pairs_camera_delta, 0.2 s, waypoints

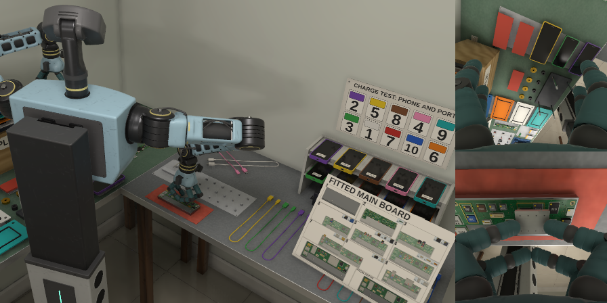R -166 185 1744, -15 89 43, 82 35 -45, 22, tips 19 -18 109, 19 20 109, -19 7 108, -19 -7 108. L -652 -237 1788, -7 84 53, 97 19 -18, 112, tips 19 66 131, 19 -66 131, -19 -66 131, -19 66 131. Base. Camera 1982, 7 -84 -53

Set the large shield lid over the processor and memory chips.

R: position x=-2 y=+10 z=+6 rotation rx=-0.5 ry=-0.1 rz=-0.5 grip=-15 thumb thumb_x=+0 thumb_y=+2 thumb_z=-1 index index_x=+0 index_y=-3 index_z=-1 middle middle_x=+0 middle_y=-1 middle_z=+0 ring ring_x=+0 ring_y=+1 ring_z=+0 | L: position x=+0 y=+0 z=+0 rotation rx=+0.0 ry=+0.0 rz=+0.0 | base forward=+0 left=+1 turn_left=+0.0
